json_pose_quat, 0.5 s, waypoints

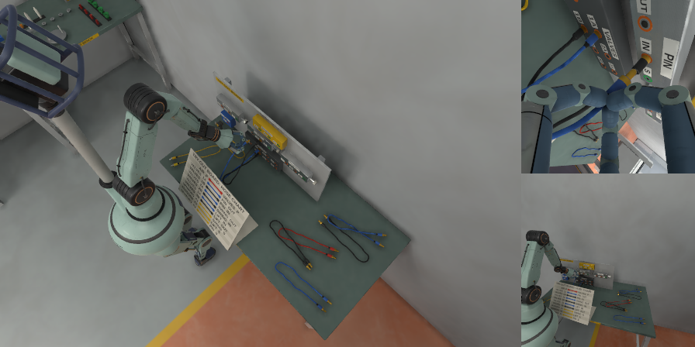R 470 -79 977, 56 -44 -71, 30 -68 66, 2, tips 0 -9 132, 6 3 128, -8 7 133. Base. Camera 20 -705 2278, 28 32 -90, 72 -70 -2
{"arm": {"position": [0.470, -0.079, 0.977], "rotation": [0.309, 0.889, 0.250, 0.226], "gripper": 0.002, "thumb": [0.000, -0.009, 0.132], "index": [0.006, 0.003, 0.128], "middle": [-0.008, 0.007, 0.133]}, "base": [0.000, 0.000, 0.000]}

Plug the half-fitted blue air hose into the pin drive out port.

{"arm": {"position": [0.497, -0.055, 0.960], "rotation": [0.316, 0.858, 0.314, 0.256], "gripper": 0.000, "thumb": [0.000, -0.003, 0.129], "index": [0.004, 0.002, 0.128], "middle": [0.000, 0.000, 0.127]}}
